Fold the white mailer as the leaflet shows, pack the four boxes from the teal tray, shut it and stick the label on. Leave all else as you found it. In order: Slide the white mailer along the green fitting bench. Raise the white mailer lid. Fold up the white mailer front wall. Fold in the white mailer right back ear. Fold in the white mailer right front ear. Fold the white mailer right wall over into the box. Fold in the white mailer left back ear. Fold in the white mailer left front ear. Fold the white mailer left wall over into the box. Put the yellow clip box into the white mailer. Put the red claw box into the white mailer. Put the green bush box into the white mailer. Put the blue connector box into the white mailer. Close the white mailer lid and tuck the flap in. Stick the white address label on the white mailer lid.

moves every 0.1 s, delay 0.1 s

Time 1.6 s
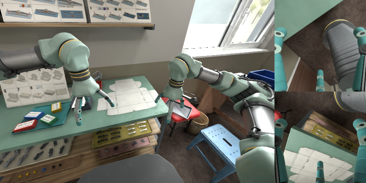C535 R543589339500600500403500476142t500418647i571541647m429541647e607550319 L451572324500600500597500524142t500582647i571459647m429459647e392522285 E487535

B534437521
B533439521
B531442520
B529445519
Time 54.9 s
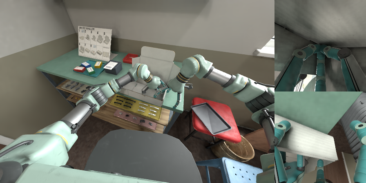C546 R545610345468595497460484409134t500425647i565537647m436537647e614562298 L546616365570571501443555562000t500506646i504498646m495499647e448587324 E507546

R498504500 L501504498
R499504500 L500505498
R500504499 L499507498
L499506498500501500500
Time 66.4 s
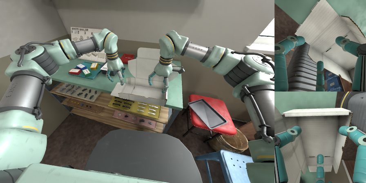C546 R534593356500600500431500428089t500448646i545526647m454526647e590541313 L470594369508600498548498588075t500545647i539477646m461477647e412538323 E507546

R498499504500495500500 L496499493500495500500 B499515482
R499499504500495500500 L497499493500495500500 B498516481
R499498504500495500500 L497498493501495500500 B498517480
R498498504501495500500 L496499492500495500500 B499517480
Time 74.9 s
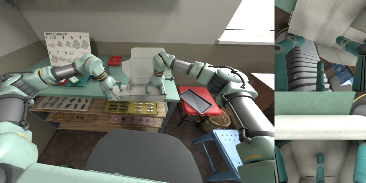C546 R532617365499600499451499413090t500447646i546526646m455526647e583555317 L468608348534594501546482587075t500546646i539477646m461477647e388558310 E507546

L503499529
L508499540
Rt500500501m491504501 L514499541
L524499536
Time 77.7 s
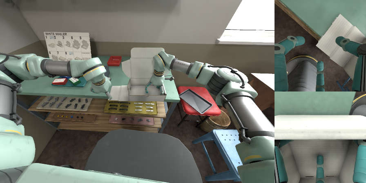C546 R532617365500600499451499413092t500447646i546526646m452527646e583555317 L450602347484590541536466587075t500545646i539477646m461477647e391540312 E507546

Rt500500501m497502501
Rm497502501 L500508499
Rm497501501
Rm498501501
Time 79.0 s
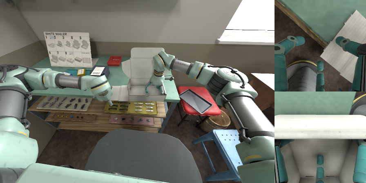C546 R532617365500600500451499413092t500447647i547526646m453527646e583555317 L449618352483589542536466587075t500545646i539477646m461477647e392550313 E507546

Rm501500501 L490476505493481474500
L491473499490481468500
L495474498488483465500
Rt500500499m502500501 L502475499486484464500m501502500
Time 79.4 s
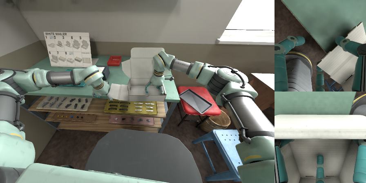C546 R532617365500600500451500413092t500447647i547526646m453527646e583555317 L447612354501594533510467594076t500545646i539477646m460475647e381553304 E507546

L510474500485485465500m501503500
Ri499503502 L517473501483485466500m501504500
Rm502500501 L524474502483485469500
Rt500500501 L530476504482484473500m500505500
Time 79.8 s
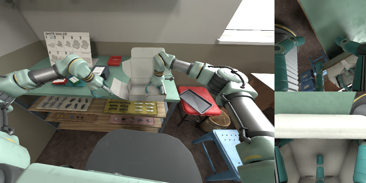C546 R532617365499600499451499413091t500447646i547527646m453526647e583555317 L451604353533592520484485598075t500545646i539477646m461475647e377556298 E507546

Rm503501501 L536479506482484477500
L540481507483485480500m499505500e516508517
Ri499503501m504504501 L543484508485486483500m498505500e518507519
L544487509487486486500m497505500
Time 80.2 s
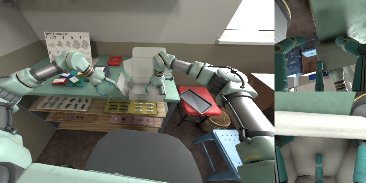C546 R532617365499600499450499413091t500447647i546528647m452523647e583555317 L462598354553584510467509594074t500545646i539477646m464476647e381559302 E507546

Ri499502502 L537492508490488490500m496505500
Ri499501502m504506501 L525495504
Rm504507501 L512497502497496497500m498500500
Rm505507501 Lm498499500
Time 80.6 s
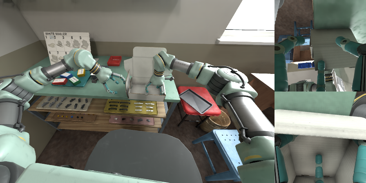C546 R532616365500600499450499413090t500447647i546528647m453523647e583554317 L472595357561579509458523588073t500545646i539477646m461481647e385560306 E507546

Ri499500501m505508500 L502499499m498498500
Rm504507501 Lm498497500
Rm504507501 L503500500m498496500
Ri499500501 L509500505500502502500m498496500
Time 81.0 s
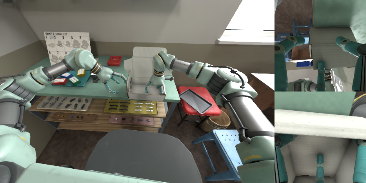C546 R532617365500600499450499413090t500447647i546527647m455526647e583555317 L473595357562578509457524587074t500545646i539477646m460480646e385561306 E507546

L516501511500503504500m498496500
L521502516501504506500
Ri499500501m503506500 L524502518501504506500
L524503518500505507500m499499500
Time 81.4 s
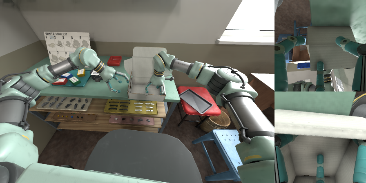C546 R532617365499600499450499413090t500447647i546527647m455526647e583555317 L477595361559581507459522589075t500545646i539477646m460477646e392559312 E507546

Ri499499501 L524504518500505507500
Rm502506500 L523509516501503511500
L522514513501501515500
L520519510502500520500m496500501
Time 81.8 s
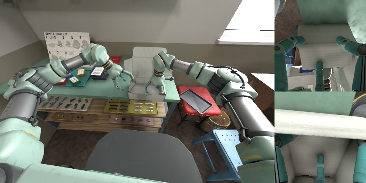C546 R532617365500600500450500413090t500447647i546527646m455528646e583555317 L484597366552586504462518591075t500545646i539477646m462476646e402556320 E507546

Rm501504501 L517521508502499522500m497501501
Rt500500499 L511521505503498524500
L504520503503498525500t500499500i499501500m501503500
Rm501503501 L498519501503498524500t500494499i492504499m507505499
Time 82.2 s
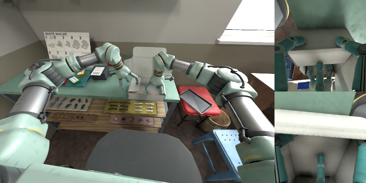C546 R531617365500600500451499413090t500447646i546527646m455528646e583555317 L488604369530595506458507591076t500545646i539477646m459476646e414551326 E507546

Ri499499502m501503501 L493519501502499520500t500486497i482510496m518511496
Rt500500501m501503501 L494515501501499516500t500489498i486508497m515509497
Ri500499502m501502501 L497510500501499512500t500495500i494503499m509506499
L500505500501499509500t500497501i499501501m507505500
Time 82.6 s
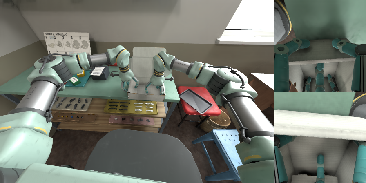C546 R531617365499600499450499413090t500447646i545527646m454528646e583555317 L486610369509599508457497590051t500534644i525485644m468481645e421548329 E507546

Rm501502501 L501503499500500507500i500500501
Ri501499502 L504503500496500505500t500496500i498501501m505504500
Rm501502501 L506503501491500504500t500496500i497502500m505503500
Rt500501500 L504503501i497502500m505503500
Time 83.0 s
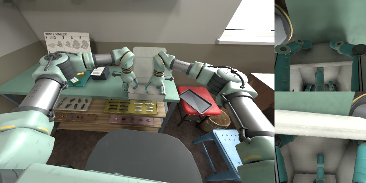C546 R531617365500600499450499413090t500447647i545527647m454528647e583555317 L486611369501600506457495590045t500531645i525486645m472484645e426547330 E507546

Rm500501501 L501505501t500497500i497502500m505503500
Ri502499501 L498508500t500497500i497502500m505503500
L498510500499500500500t500497499i497502499m505503499
L499508500t500496500i496502499m506503499
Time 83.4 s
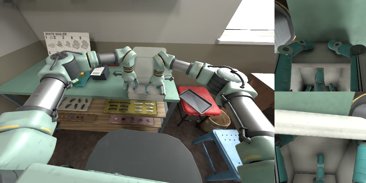C546 R531617365500600499451499413090t500447647i545526647m455527647e583555317 L487613369500600501457499590037t500527645i521488645m476486645e428548330 E507546

Rm500501501 Lt500495499i495503498m506504498
Lt500495499i495503499m507504498
Rt500501499 Lt500495499i494503499m508504498
Ri503499502 Lt500495498i493503498m508505497
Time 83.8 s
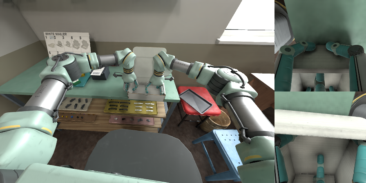C546 R531617365499600499451499413090t500447647i545526646m455527647e583555317 L487615369500600500457500590026t500521644i517491643m480489644e428548330 E507546

Rm499500501 Lt500494499i493504498m509505497
Lt500494498i492504496m510506496
Rt500499501 Lt500494498i491504496m511506495
Ri503500501 Lt500493498i490503496m513507494
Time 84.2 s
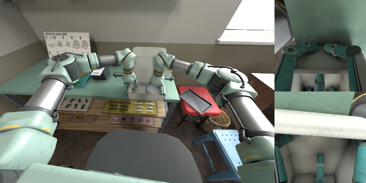C546 R531617365499600499451499413089t500448646i545526647m455526647e583555317 L487615369500600500457500590019t500517643i514494643m482490644e428548330 E507546

Lt500493497m514508493
Lt500492497i490502496m515509493
Lt500491496i489503495m515509492
Ri503501501m498501500 Lt500491497i488503495m514508493
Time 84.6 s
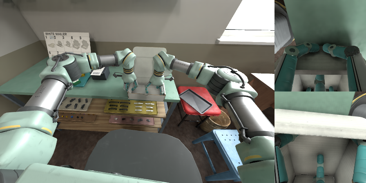C546 R531617365499600499451499413089t500447647i546526647m455527647e583555317 L486615369500600500457500590010t500514643i510496642m487493643e428548330 E507546

Lt500491496i487503494m514508493
R502511498501500499500 Lt500490496i487504494m515509492
R502505499501504499500m497501501 Lt500489495i485504493m517510490
R503499500501508500500 Lt500488494i485504491m518511488
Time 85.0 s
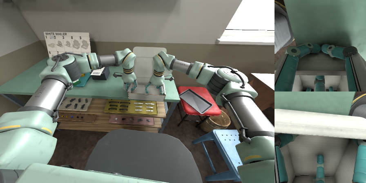C546 R531617365500600499451499413089t500447647i546526646m455527646e583555317 L486615369500600500457500590007t500511643i508498642m488493643e428548330 E507546

R503496505501508500500i503501501m497500501 Lt500487493i484504491m520513487
R503496511501506500500i503502501 L501499499t500487493i483504490m521514486
R499496512m498498500 L498499500t500486493i482504490m522515485
R494496510i499500500m501499500 L493499502t500486492m523515483
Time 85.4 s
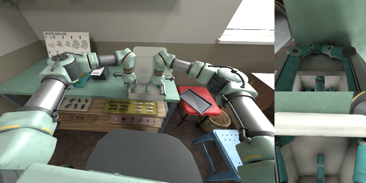C546 R532616366500600499444499417093t500447647i549527648m452527647e581554317 L486615369500600500457500590005t500510643i507499641m488492644e428548329 E507546

R487497510i498500499 L486499505i481504489m524516482
R480498512i497499499 L480499509500499500500t500485491i481504488m525517481
R475498515500499500500 L474499513
R470498517 L470499516
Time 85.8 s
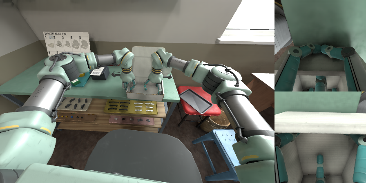C546 R527616371500600500444500417091t500447647i547527647m453527647e573553319 L482615371500600500456500590004t500509643i506499642m487492644e425548329 E507546

R468498518 L467499517500499500500i480503488m526517480
R467499518501499500500 L467499517
R469499518501499500500 L469499516501498501500t499483489i477504484m529519476
R472499516501498500500 L472499514t499484489i477503485
